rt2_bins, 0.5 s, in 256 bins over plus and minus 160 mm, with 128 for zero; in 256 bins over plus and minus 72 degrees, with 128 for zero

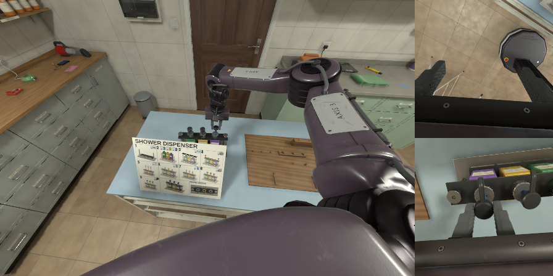R 587 -215 206, 0 0 -100, 36 93 0, 27. L 326 484 457, 0 0 -100, 0 -100 0, 110. Base. Head -17 52. Camera 128 -21 748, 59 -19 -79, -30 -95 0

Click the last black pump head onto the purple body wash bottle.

0 128 128 119 128 128 128 255 128 128 128 128 128 128 0 128 128 128 128 128
